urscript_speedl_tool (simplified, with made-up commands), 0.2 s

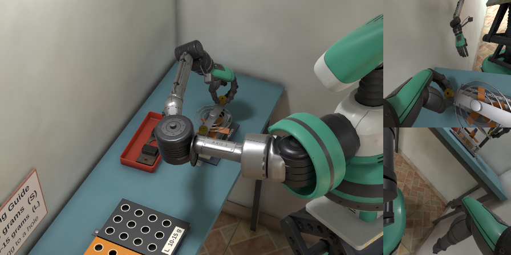R 466 1430 1321, 0 100 1, -99 0 17, 96, tips 15 -12 123, 21 106 124, 4 106 125, -12 107 122, -28 104 102. L 93 1206 1359, -1 100 0, -93 -1 -37, 18, tips 16 -31 124, 24 -62 125, 6 -65 124, -10 -42 57, -22 -41 51. Base. Camera 2123, 0 70 71, 100 0 0

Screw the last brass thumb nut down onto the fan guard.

right: speedl(in_tool([0.000, 0.000, 0.000, 0.00, 0.00, 0.00]), a=5)
right: rq_move(0)
right: set_thumb([0.000, 0.000, 0.000])
right: set_index([0.000, 0.000, 0.000])
right: set_middle([0.000, 0.000, 0.000])
right: set_ring([0.000, 0.000, 0.000])
right: set_little([0.000, 0.000, 0.000])
left: speedl(in_tool([0.000, 0.000, 0.002, 0.02, -0.01, 1.92]), a=5)
left: rq_move(247)
left: set_thumb([-0.006, 0.026, 0.007])
left: set_index([0.002, -0.008, 0.003])
left: set_middle([0.001, -0.005, 0.001])
left: set_ring([0.000, 0.000, 0.000])
left: set_little([0.000, 0.000, 0.000])
set_base([0.000, 0.000, 0.00])
